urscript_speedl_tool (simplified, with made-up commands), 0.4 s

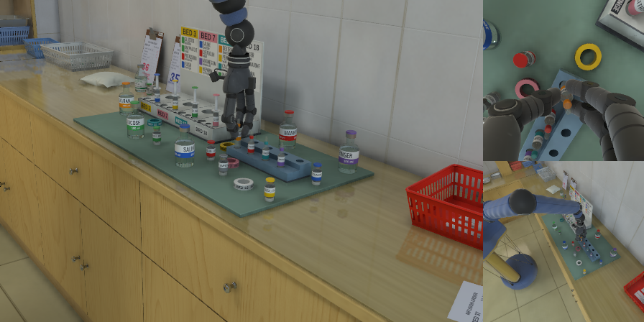R 4 456 1495, 1 100 1, 49 -1 87, 4, tips 0 -14 176, 15 12 178, -15 14 178. Base. Camera 544, 1 34 94, 100 -4 0

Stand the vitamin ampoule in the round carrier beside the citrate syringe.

speedl(in_tool([0.049, 0.027, -0.182, 0.00, 0.00, 0.00]), a=5)
rq_move(255)
set_thumb([0.000, 0.000, 0.000])
set_index([0.000, -0.003, -0.001])
set_middle([0.000, -0.006, -0.002])
set_base([0.000, 0.000, 0.000])
